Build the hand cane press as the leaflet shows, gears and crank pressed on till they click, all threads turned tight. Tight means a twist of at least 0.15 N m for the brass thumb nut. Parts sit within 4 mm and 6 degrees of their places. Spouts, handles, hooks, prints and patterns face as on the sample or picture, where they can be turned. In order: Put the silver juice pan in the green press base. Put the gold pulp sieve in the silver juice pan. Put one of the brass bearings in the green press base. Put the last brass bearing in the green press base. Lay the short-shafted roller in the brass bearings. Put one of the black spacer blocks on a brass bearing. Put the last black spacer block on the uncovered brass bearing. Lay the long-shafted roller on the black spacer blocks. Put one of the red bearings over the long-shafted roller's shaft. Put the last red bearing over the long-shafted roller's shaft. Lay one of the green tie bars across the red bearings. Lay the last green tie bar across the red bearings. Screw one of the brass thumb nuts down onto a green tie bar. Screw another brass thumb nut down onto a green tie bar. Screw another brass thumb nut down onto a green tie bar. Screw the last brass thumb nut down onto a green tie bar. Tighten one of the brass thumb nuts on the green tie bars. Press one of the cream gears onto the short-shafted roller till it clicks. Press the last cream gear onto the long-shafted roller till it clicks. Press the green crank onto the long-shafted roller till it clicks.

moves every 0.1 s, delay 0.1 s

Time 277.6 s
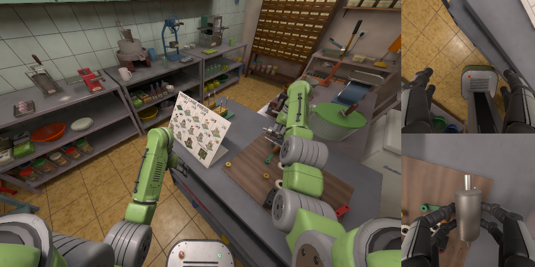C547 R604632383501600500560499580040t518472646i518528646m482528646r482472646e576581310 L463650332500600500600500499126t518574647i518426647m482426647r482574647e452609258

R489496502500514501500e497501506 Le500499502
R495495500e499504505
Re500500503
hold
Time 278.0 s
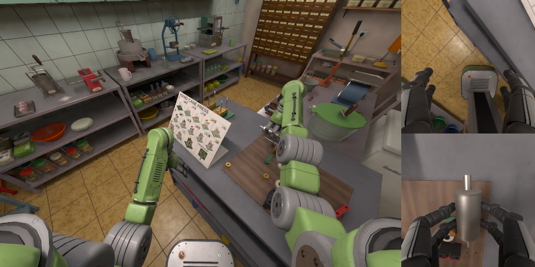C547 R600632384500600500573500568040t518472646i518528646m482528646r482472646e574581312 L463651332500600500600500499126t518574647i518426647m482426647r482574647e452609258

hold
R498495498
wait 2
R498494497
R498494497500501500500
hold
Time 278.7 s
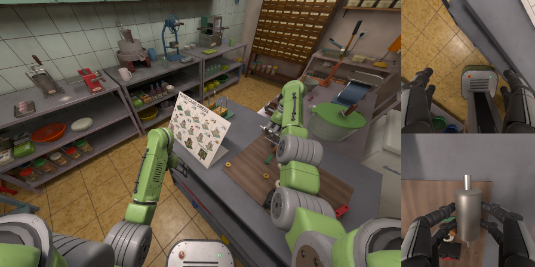C547 R600632384500600500573500568040t518472646i518528646m482528646r482472646e574581312 L463651332500600500600500499126t518574647i518426647m482426647r482574647e452609258

hold
hold
R499491498e500492502 L499495498e500496502
R499483498e500485502 L499488498e500489502
R499475498e500478502 L499480498e500482502
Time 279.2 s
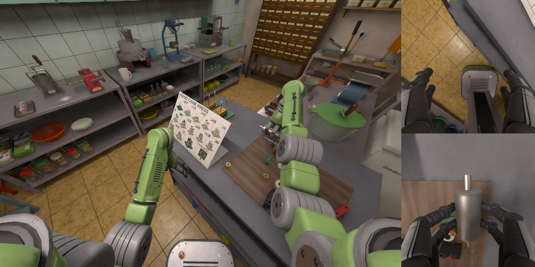C547 R600633384500600499574501568040t518472646i518528646m482528646r482472646e574581312 L463651332500600500600500499126t518574647i518426647m482426647r482574647e452609258

R499470498e500474502 L498475498e500479503
R498469498e500473502 L498474498e500478504
R498470498e500473502 L498475499e501478504
R498472498e500475502 L499476499e500478503
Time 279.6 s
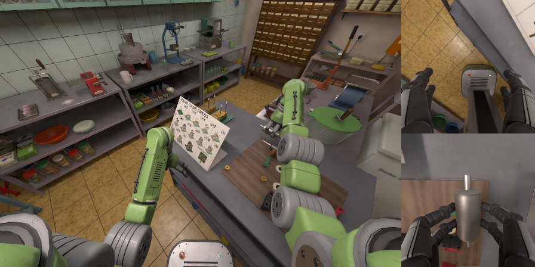C547 R600631384500600500574500568040t518472646i518528646m482528646r482472646e574580312 L463649332500600500600500499126t518574647i518426647m482426647r482574647e452609258

R499474498e500476502 L499478499e500479502
R499475498e500477502 L499479498e500479502
R499475498e500477502 L499479498e500479502
R498479498e500480501 L499483498e500480501
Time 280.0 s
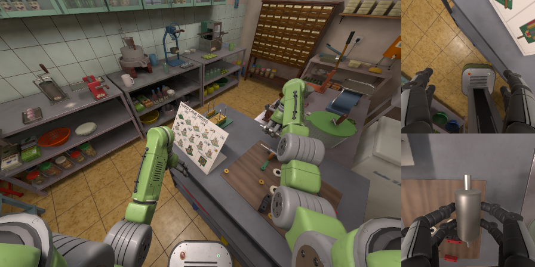C547 R600631384500600499574500568040t518472646i518528646m482528646r482472646e574580312 L463649332500600500600500499126t518574647i518426647m482426647r482574647e452609258

R498487498e499487501 L498491498e500487501
hold
hold
L499499499
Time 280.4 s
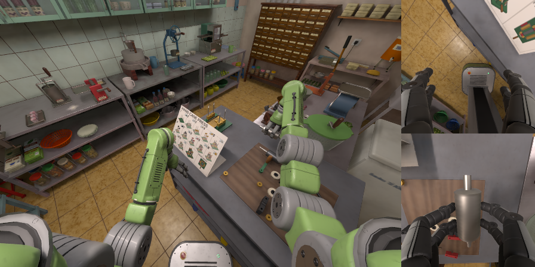C547 R600633384500600499574500568040t518472646i518528646m482528646r482472646e574581312 L463651332500600500600500499126t518574647i518426647m482426647r482574647e452610258

hold
R498494497
B502502500
B507508500
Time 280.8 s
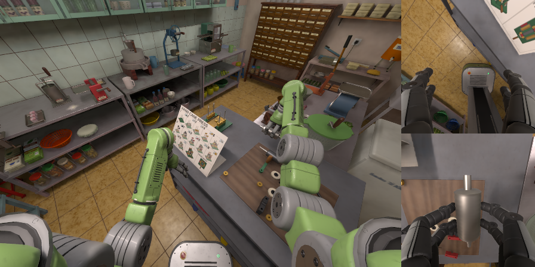C547 R600632384500600499574501568040t518472646i518528646m482528646r482472646e574581312 L463651332500600500600500499126t518574647i518426647m482426647r482574647e452609258

B515515500
B522522500
B528528500
B533534500
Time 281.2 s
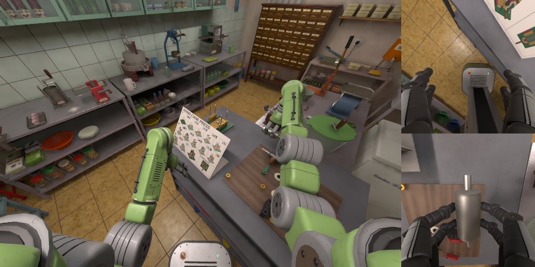C547 R599632385500600500574500568040t518472646i518528646m482528646r482472646e572581314 L462650333500600500600500499126t518574647i518426647m482426647r482574647e450610260

B538539500
B542543500
B545547500
B546548500
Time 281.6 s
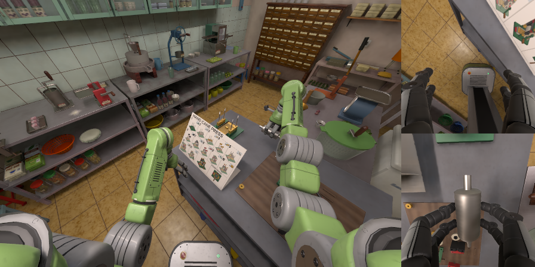C547 R599632385500600499574501568040t518472646i518528646m482528646r482472646e571581315 L463651332500600500600500499126t518574647i518426647m482426647r482574647e449609261

B548549500
B548549500
B547548500
B544546500
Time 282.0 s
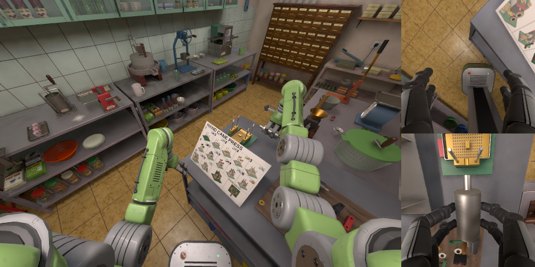C547 R600632384500600499574500568040t518472646i518528646m482528646r482472646e574581312 L463651332500600500600500499126t518574647i518426647m482426647r482574647e452609258

B542543501
B538539501
B533534500
B527528500
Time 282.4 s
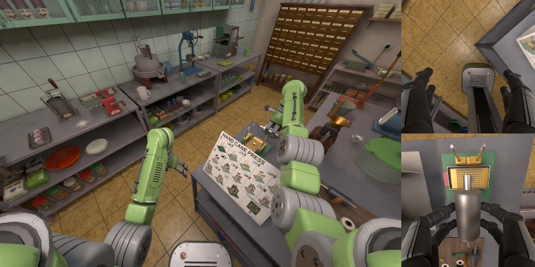C547 R600632384500600499574500568040t518472646i518528646m482528646r482472646e574581311 L463651331500600500600500499126t518574647i518426647m482426647r482574647e453609257

B521522500
B515515500
B508508500
hold
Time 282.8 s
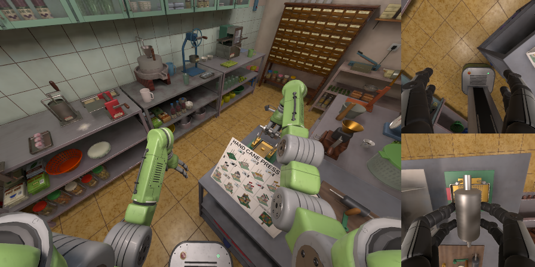C547 R600632384500600499574500568040t518472646i518528646m482528646r482472646e574581311 L464651331500600499600500499126t518574647i518426647m482426647r482574647e453609257

hold
hold
hold
hold
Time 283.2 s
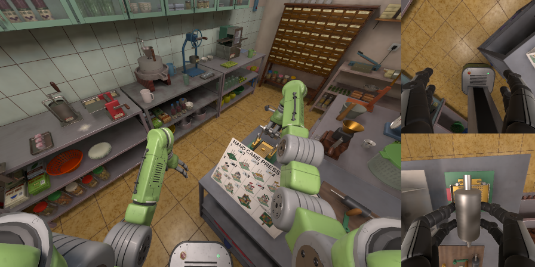C547 R600632384500600500574500568040t518472646i518528646m482528646r482472646e573581312 L463650332500600500600500499126t518574647i518426647m482426647r482574647e452609258

hold
hold
hold
hold
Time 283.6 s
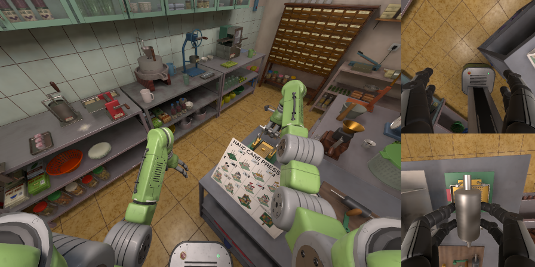C547 R600632384500600499574501568040t518472646i518528646m482528646r482472646e574581312 L463651332500600500600500499126t518574647i518426647m482426647r482574647e452609258

hold
hold
hold
hold
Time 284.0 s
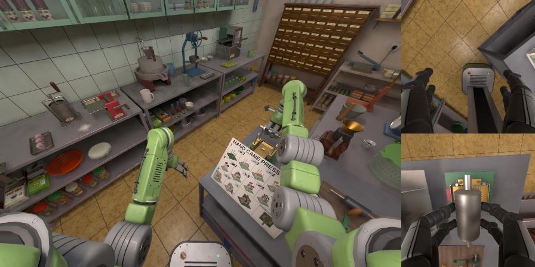C547 R600632384500600500574500568040t518472646i518528646m482528646r482472646e573581312 L463651332500600500600500499126t518574647i518426647m482426647r482574647e452609258

hold
hold
hold
hold
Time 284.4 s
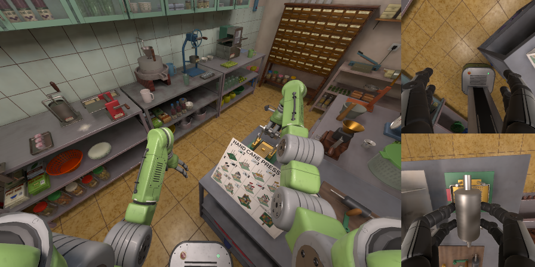C547 R600632384500600499574500568040t518472646i518528646m482528646r482472646e574581312 L463651332500600500600500499126t518574647i518426647m482426647r482574647e452609258

R498495498
hold
hold
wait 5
R500498497
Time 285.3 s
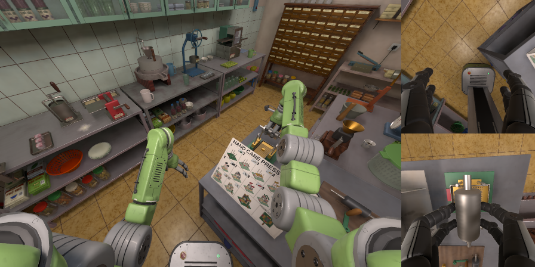C547 R600632384500600499574500568040t518472646i518528646m482528646r482472646e574581312 L463651332500600500600500499126t518574647i518426647m482426647r482574647e452609258

R502503497
R504509497501500500500
R504513497
R502519497
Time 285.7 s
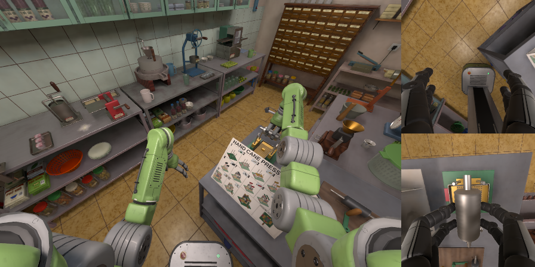C547 R602636384500600500574500568040t518472646i518528646m482528646r482472646e574583312 L463651332500600500600500499126t518574647i518426647m482426647r482574647e452609258

R499523498
R498525499
R498525499
R498525498
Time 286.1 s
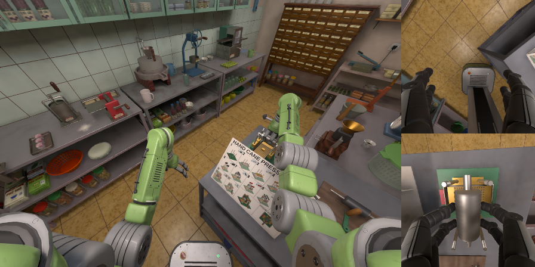C547 R602649384500600500574500568040t518472646i518528646m482528646r482472646e575589311 L463651332500600500600500499126t518574647i518426647m482426647r482574647e452609258

R498524497
R499519498
R499512499
R498506499
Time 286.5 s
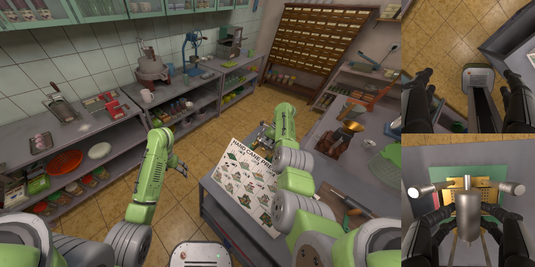C547 R602659384500600500574500568040t518472646i518528646m482528646r482472646e574594311 L463651332500600500600500499126t518574647i518426647m482426647r482574647e452609258

R498502498
R499500498
R499500498
R499499498t500533486r500546475
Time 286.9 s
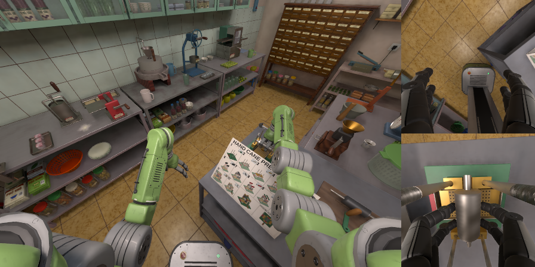C547 R602664384500600500574500568040t518472646i518528646m482528646r482472646e575595311 L463651332500600500600500499126t518574647i518426647m482426647r482574647e452609258

R498497498
R498496498
hold
hold
R499499498t500518494i500474491m500474491r500526491
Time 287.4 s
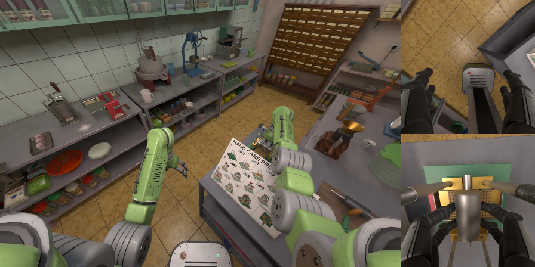C547 R602664384500600500574500568040t518472646i518528646m482528646r482472646e575596311 L463651332500600500600500499126t518574647i518426647m482426647r482574647e452609258

Rt500499500i500499500m500499500r500501500
Ri500501500m500501500r500499500
Rt500499500i500501500m500501500r500499500
Rt500499500i500501500m500501500r500499500
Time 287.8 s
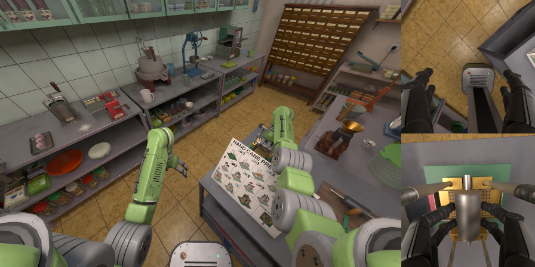C547 R602664384500600501574500568045t518470646i518531646m482531646r482470646e575596312 L463651332500600500600500499126t518574647i518426647m482426647r482574647e452609259

Rt500498500i500502500m500501500r500498500
Rt500491500i500508500m500508500r500491500
Rt500486500i500513500m500513500r500486500
Rt500483500i500517500m500517500r500483500
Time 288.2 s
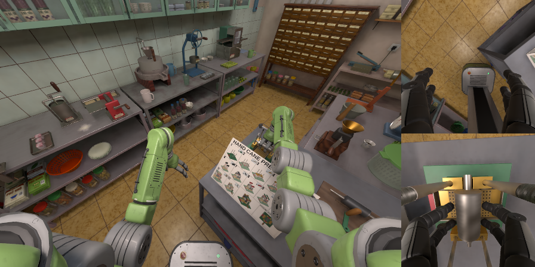C547 R602664384500600500574500568056t518464646i518536647m482535647r482465646e575596312 L463651332500600500600500499126t518574647i518426647m482426647r482574647e452609259

Rt500484500i500517500m500517500r500483500
Rt500490500i500511500
Rr500494500
hold
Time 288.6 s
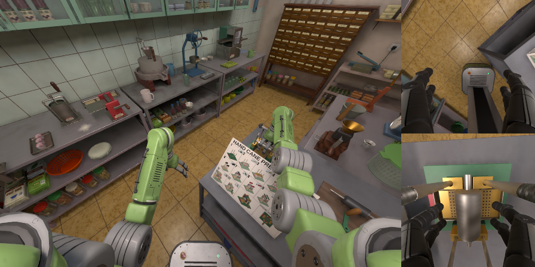C547 R602665384500600500574500568091t518446646i518553647m482553647r482447647e575596312 L463651332500600500600500499126t518574647i518426647m482426647r482574647e452609259

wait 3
R499497499
R499495499
R499490498
R499486498
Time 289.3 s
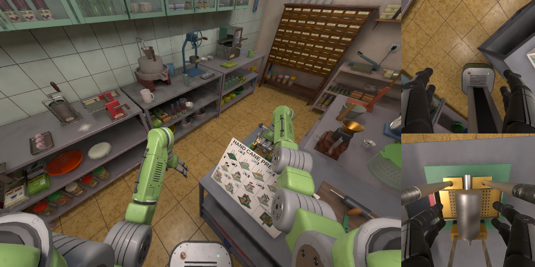C547 R602663384500600500574500568093t518446646i518554647m482554647r482446647e575595312 L463651332500600500600500499126t518574647i518426647m482426647r482574647e452609259

R499478499e500495501
R499471498
R499463498
R499458498
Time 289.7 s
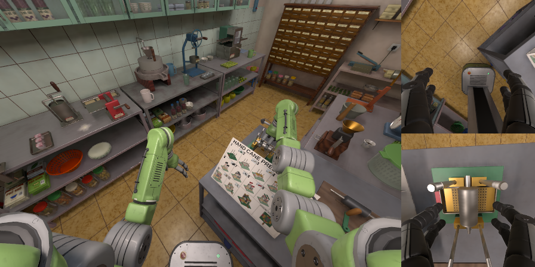C547 R602653384500600501574500568093t518446646i518554647m482554647r482446647e575593311 L463650332500600500600500499126t518574647i518426647m482426647r482574647e452609259

R499459499
R499465499
R499474498
R499482499
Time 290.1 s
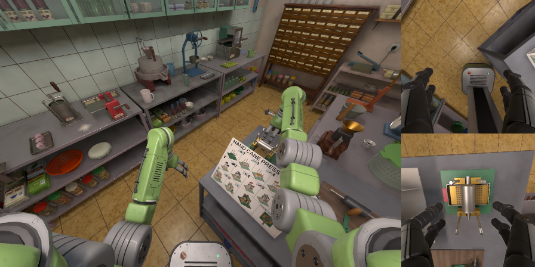C547 R602637384500600501574500568093t518446646i518554647m482554647r482446647e575585312 L463650332500600500600500499126t518574647i518426647m482426647r482574647e452609259

R500490497
R502496493
R507499487
R513500481
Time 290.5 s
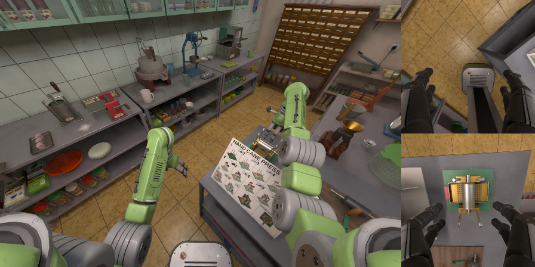C547 R603634383500600500574500568093t518446646i518554647m482554647r482446647e575582311 L463650332500600500600500499126t518574647i518426647m482426647r482574647e452609259

R519501473e507513484
R524502465500501500500e509516477
R529504458500502500500e510516474
R533505454499502500500e511515472
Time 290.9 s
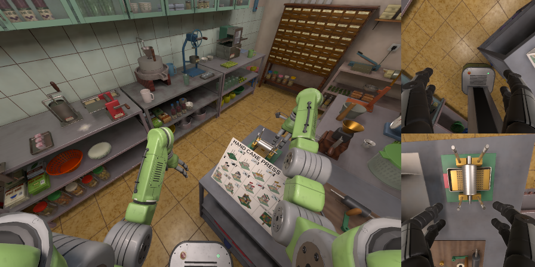C547 R612635370500600501574499567093t518446646i518554647m482554647r482446647e578588303 L463651332500600500600500499126t518574647i518426647m482426647r482574647e452610259

R534507451499502500500e511515472
R535509451499502500500e511515472
R535510451499503500500
R534511452499503500500
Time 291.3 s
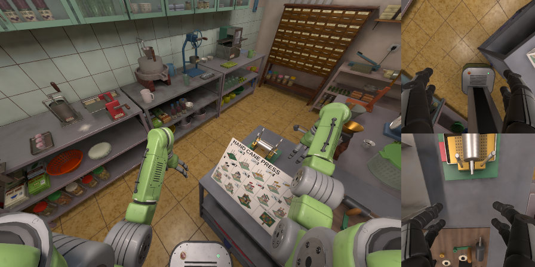C547 R628639350500600501576500565093t518446646i518554647m482554647r482446647e583595291 L463651332500600500600500499126t518574647i518426647m482426647r482574647e452610259

R534511452499503500500
R534512452499503500500
R534512452500503499500
R534513452500503499500e512514480
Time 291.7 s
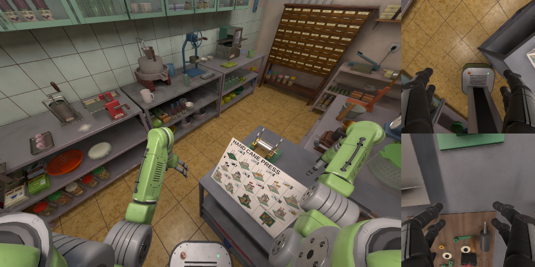C547 R643644330499600501579500561093t518446646i518554647m482555647r482446647e587600280 L463651332500600500600500499126t518574647i518426647m482426647r482574647e452610259

R533513452499503500500e514514481 Le500501501
R533512452499503500500
R534511452500503499500
R534512452500503499500
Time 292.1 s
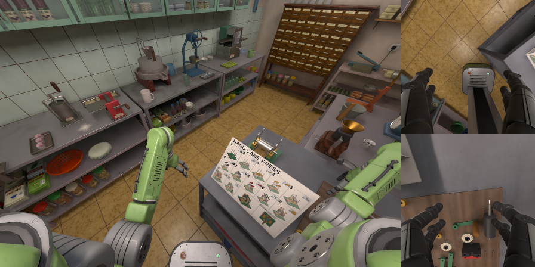C547 R658650309499600500582500557093t518446646i518554647m482555647r482446647e593604271 L463650333500600500600500499126t518574647i518426647m482426647r482574647e452609259

R534511451499503499500
R534510451499503499500
R534508452500503499500
R535507452
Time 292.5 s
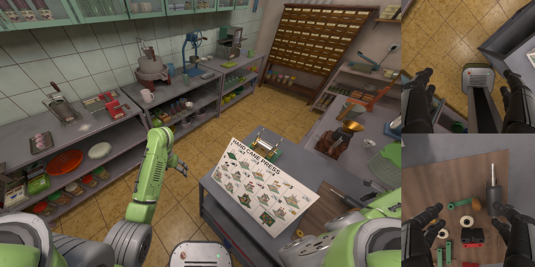C547 R671654291499600500584500554093t518446646i518554647m482555647r482446647e601606264 L463650333500600500600500499126t518574647i518426647m482426647r482574647e452609260

R533506453500502499500
R530504457
R526501463
R521500471
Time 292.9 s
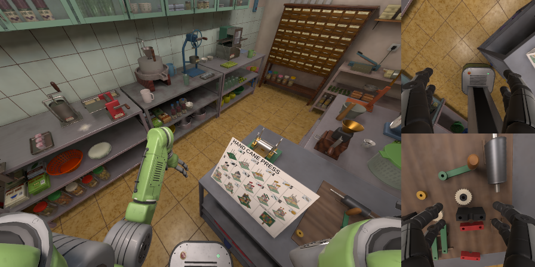C547 R686657271499600501586500552093t518446646i518554647m482555647r482446647e611604256 L463650333500600500600500499126t518574647i518426647m482426647r482574647e452609260

R514499479
R509499486
R504499493
R501499497500501500500
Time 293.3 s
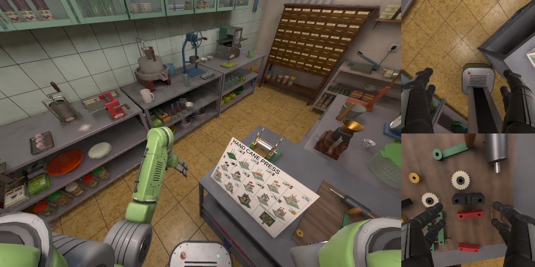C547 R693658261500600500586500552093t518446646i518554647m482555647r482446647e617600252 L463650333500600500600500499126t518574647i518426647m482426647r482574647e452609260

hold
hold
hold
hold
hold
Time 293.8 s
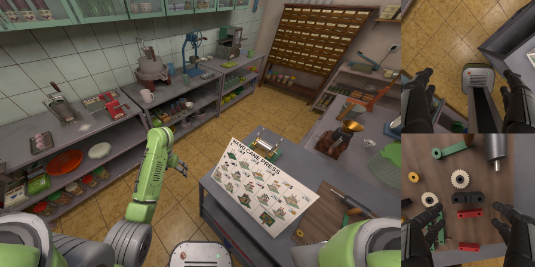C547 R694658261500600500586500551093t518446646i518554647m482555647r482446647e617600252 L463650333500600500600500499126t518574647i518426647m482426647r482574647e452609260

hold
R499500501
hold
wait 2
R499503499
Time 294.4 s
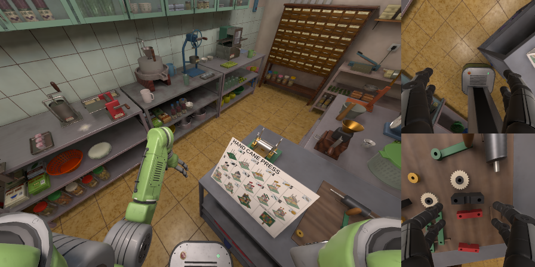C547 R694658262500600500586500551093t518446646i518554647m482555647r482446647e617600252 L463650333500600500600500499126t518574647i518426647m482426647r482574647e452609260

R499508499
R499515499500499500500
R499520499
R499521499
